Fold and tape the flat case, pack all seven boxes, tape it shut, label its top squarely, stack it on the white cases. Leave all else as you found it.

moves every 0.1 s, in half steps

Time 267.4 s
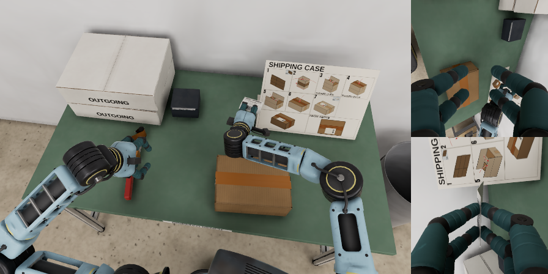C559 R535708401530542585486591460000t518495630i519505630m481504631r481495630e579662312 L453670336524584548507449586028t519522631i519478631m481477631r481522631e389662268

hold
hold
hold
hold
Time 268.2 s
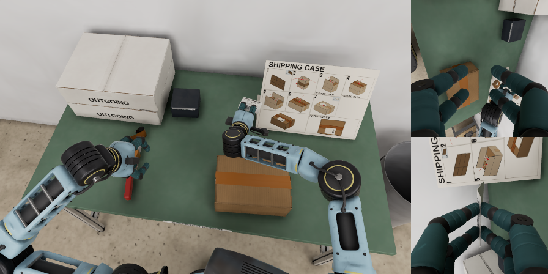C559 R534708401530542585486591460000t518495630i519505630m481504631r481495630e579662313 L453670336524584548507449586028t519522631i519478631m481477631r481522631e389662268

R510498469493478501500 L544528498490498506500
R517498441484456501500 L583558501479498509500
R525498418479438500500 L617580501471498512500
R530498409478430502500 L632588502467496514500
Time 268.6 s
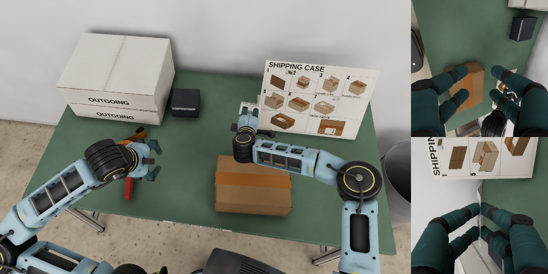C559 R536708394515548587494588453000t518495630i519505630m481504631r481495630e591658310 L462677336520589541508457590028t519522631i519478631m481477631r481522631e392657277

R527500406481428501500e640472432 L633592500467496514500e581444624
R524500404485426503500e631478422 L632594499466496514500e597450624
R522500403487426502500 L630594498466496514500
R524498404491424504500 L630596498467496514500
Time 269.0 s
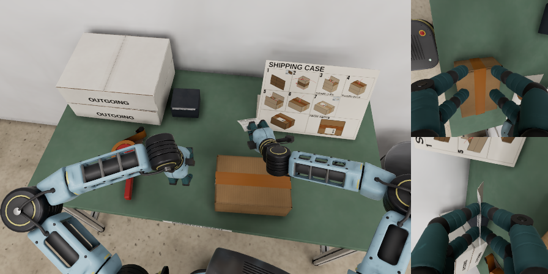C559 R539708379480556581514583446000t518495630i519505630m481504631r481495630e613654298 L483692336511597523508476597028t519522631i519478631m481477631r481522631e406648297

R524500404494424506500 L633596500467496514500
R523498408496424507500e577488410 L628592502470496514500
R517498421500434509500e555484425 L600572499477498510500
R511496436502448510500e531474446 L569550498485498508500
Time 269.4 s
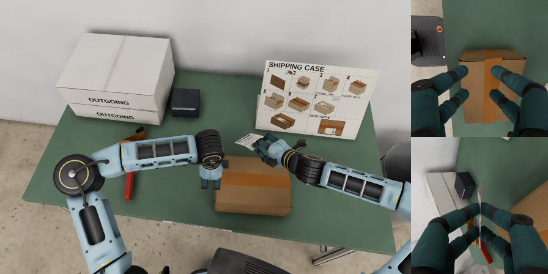C559 R543709365449557564533582453000t518495630i519505630m481504631r481495630e627653284 L504707337502600506508494600028t519522631i519478631m481477631r481522631e428648313

R506496449502458510500e515470463 L542532497489498503500
R505496455503462508500e521506468 L530524498493498501500
R510496451506458510500 L521516500
R514500435507446513500
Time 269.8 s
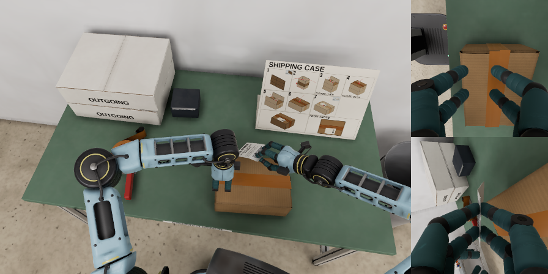C559 R543709357433554551539584463000t518495630i519505630m481504631r481495630e631654277 L510711336500600500507500600028t519522631i519478631m481477631r481522631e436650317

R520500420509436516500i500465471 L505502498500500500500
R524498411514430521500
R521496409516428526500
R520496411518428530500
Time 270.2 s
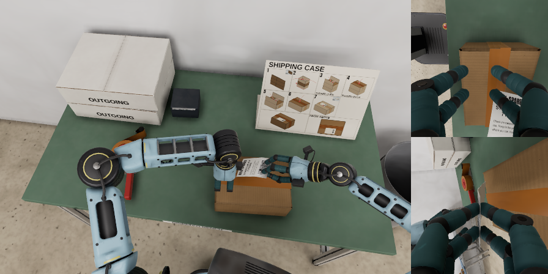C559 R547710343415546526542589482000t518495630i519505630m481504631r481495630e638670268 L511712336500600500507500600028t519522631i519478631m481477631r481522631e437650317

R514494431516444526500
L498500499
hold
R499498493503492504500
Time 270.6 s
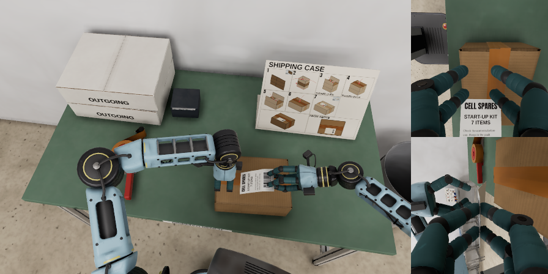C559 R548709334407535508534594497000t518495630i519505630m481504631r481495630e638673265 L511712336500600500507500600028t519522631i519478631m481477631r481522631e437650317

hold
hold
R499498497
hold
hold
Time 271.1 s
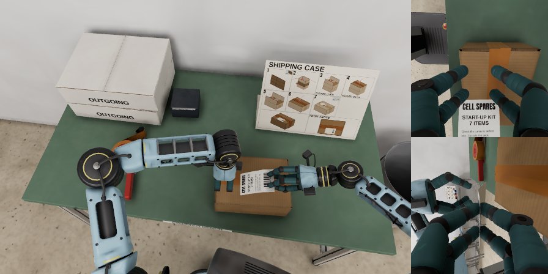C559 R548709334406534506534594498000t518495630i519505630m481504631r481495630e638674266 L511712336500600500507500600028t519522631i519478631m481477631r481522631e437650317

R496500498 L496500500
R495500497
R495500497498500499500
L496500500
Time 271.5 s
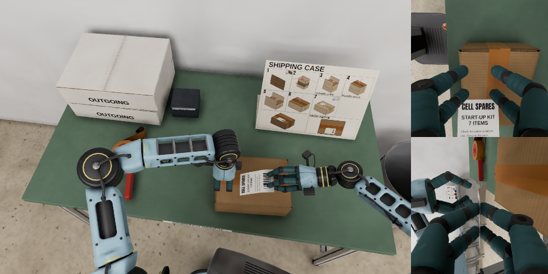C559 R548709334406534506534594497000t518495630i519505630m481504631r481495630e638674266 L510712337500600500507500600028t519522631i519478631m481477631r481522631e437650317

hold
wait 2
R499518497
R499538497
R499552497
